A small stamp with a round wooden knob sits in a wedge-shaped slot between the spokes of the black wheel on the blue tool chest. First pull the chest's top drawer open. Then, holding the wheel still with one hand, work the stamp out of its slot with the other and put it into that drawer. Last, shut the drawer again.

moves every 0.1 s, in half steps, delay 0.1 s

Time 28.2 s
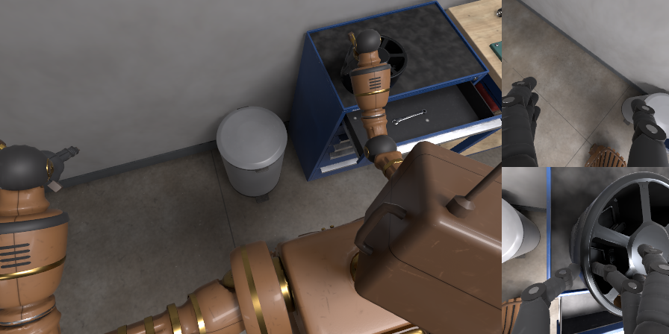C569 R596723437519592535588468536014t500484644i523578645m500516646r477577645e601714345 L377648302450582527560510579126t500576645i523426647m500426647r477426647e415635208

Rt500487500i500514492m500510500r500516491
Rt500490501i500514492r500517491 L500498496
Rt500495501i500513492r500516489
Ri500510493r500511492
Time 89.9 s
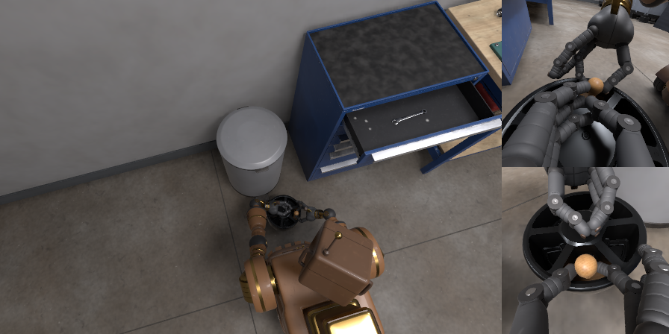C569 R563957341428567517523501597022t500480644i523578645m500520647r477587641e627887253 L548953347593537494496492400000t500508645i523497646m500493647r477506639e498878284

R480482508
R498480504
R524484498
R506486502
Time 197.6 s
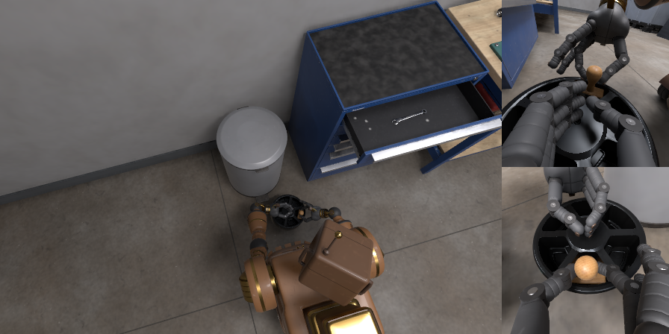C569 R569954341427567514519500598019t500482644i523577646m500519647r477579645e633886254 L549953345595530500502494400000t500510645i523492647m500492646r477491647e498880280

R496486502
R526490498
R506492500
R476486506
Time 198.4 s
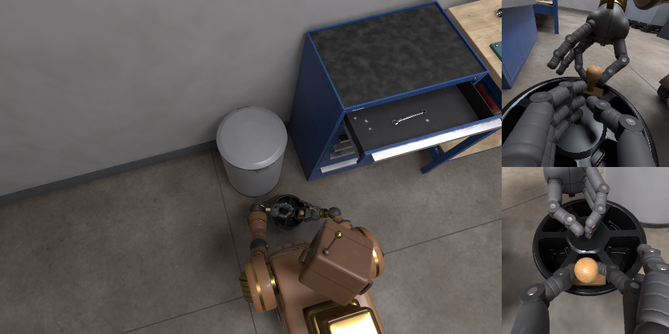C569 R568954341427567514519500598018t500483644i523577646m500518647r477579645e632886255 L550953345595530500502494400000t500510645i523492647m500492646r477491647e498880280

R498486502 Lr500493502
R528490498
R506492500
R476488504
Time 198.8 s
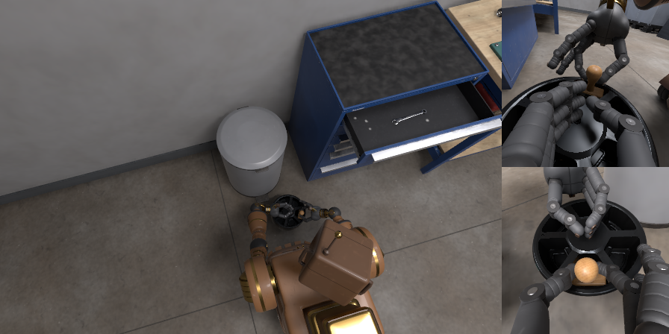C569 R568954341427567514519500598018t500483644i523577646m500518647r477579645e633886255 L550953345595530500502494400000t500510645i523492647m500492646r477491647e498880280

R498486502
R528490498 Lr500493503
R506490500 Lr500493503
R476486506
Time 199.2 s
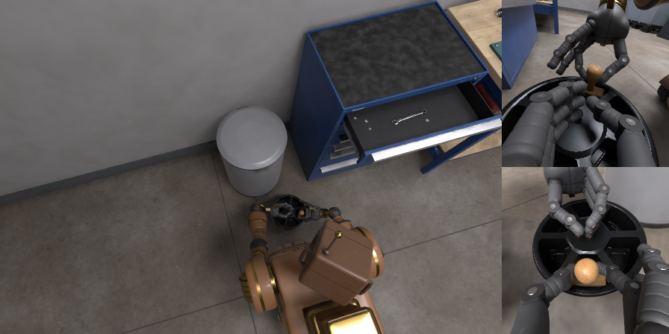C569 R568954341427567514519500598017t500483644i523577646m500518647r477579645e632886254 L550953345595530500502494400000t500510645i523492647m500492646r477491647e498880280

R498486502 Lr500494503
R528492498
R506492500
R476486504
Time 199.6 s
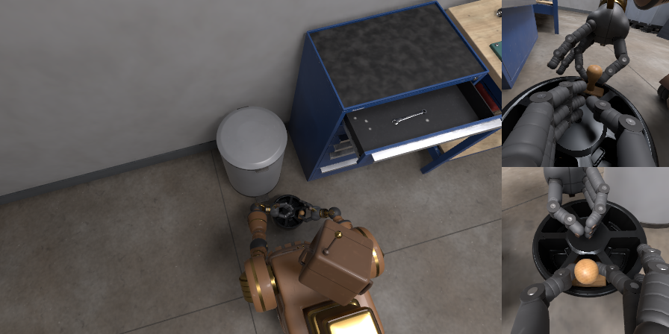C569 R568954341427567514519500598017t500483644i523577646m500517646r477579645e632886255 L549953345595530500502494400000t500510645i523492647m500492646r477491647e498880280

R498486502 Lr500494502
R528490498
R506492500
R476488506
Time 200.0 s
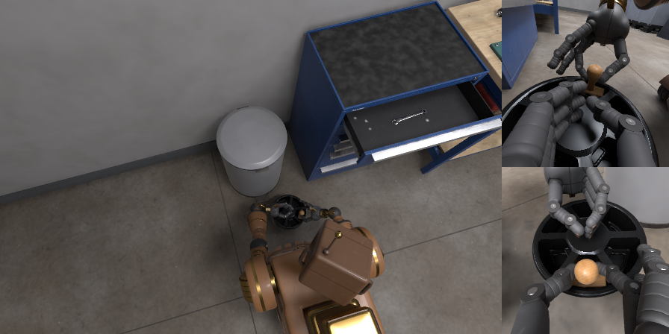C569 R568954341427567514519500598016t500483644i523577646m500517646r477579645e632886254 L550953345595530500502494400000t500510645i523492647m500492646r477491647e498880280

R498486502
R528490498
R510490498
R478488504
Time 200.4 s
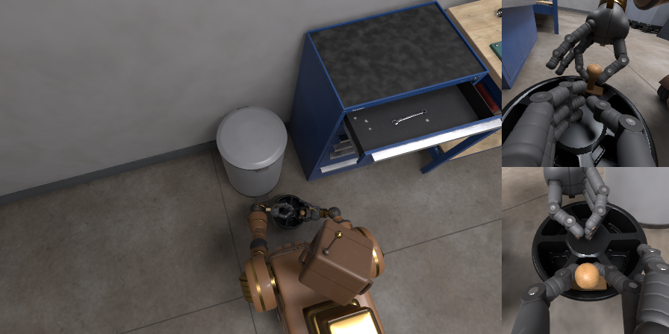C569 R568953341427566514519500598008t500486643i523577646m500512645r477579645e632886255 L550954345595530500501494400000t500510645i523492647m500492646r477490647e498880280

R502488500t500527485m500460472
R544502488t500521488m500470479 Lr500496501
R510522494r500499500 Lr500497501
R482508500t500491504i500525483m500504505r500524484
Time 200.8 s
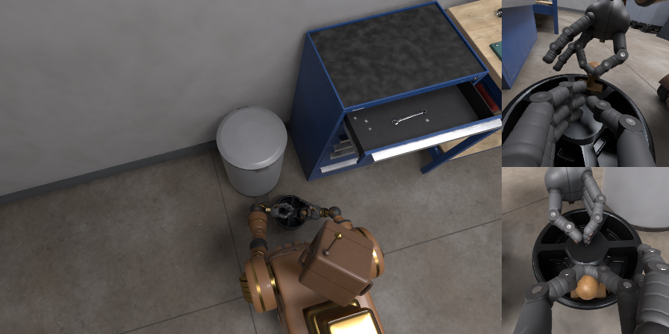C569 R568952341426566515519499598000t500492641i523577646m500503642r477578645e632886255 L550954344595530500501494400000t500510645i523492647m500492646r477490648e498879281

R504498496t500490504 Lr500497501
R532512492m500503504
R518518494m500499502r500508494 Lr500497500
R492510500t500511496i500501500m500483491r500500501
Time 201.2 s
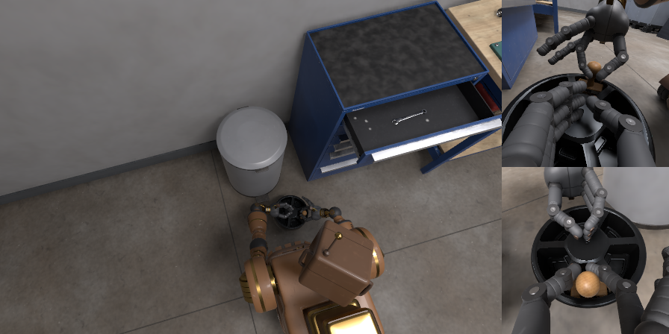C569 R569953341427567514519500598009t500484644i523601630m500510648r477602629e634886255 L550954344595530500501494400000t500510645i523492647m500492646r477491647e498880281

R488502500t500523489i500498502m500465477r500496504
Rt500530484i500495504m500459467r500494505 Lr500498501
Ri500494505m500464471r500494505
R500500500i500494505r500494505 L500500500500500500500
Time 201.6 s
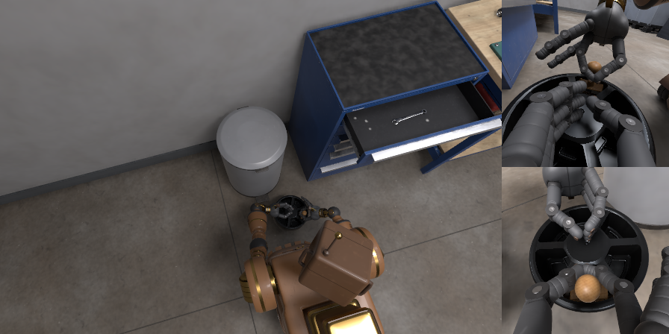C569 R568954341427567514519500598000t500491642i523598633m500502644r477597634e632886255 L550954345595530500501494400000t500510645i523492647m500492646r477491647e498880281

Ri500494505r500494505
Ri500493505r500493505
Ri500493504 Lr500499500
Ri500493504
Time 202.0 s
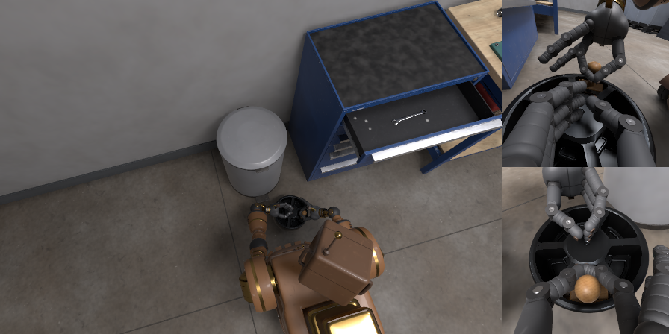C569 R568954341427567514519500598000t500492642i523590639m500502644r477590639e632886255 L550954345596529500501494400000t500510645i523492647m500492646r477491647e498880281

Ri500495503m500465472r500498501
Rt500514492i500501499m500476483r500503498
Rt500495500i500510494m500502498r500509493
Rt500482503i500513491m500523503r500510493 Lr500500501
Rt500481503i500512491m500524503r500509493
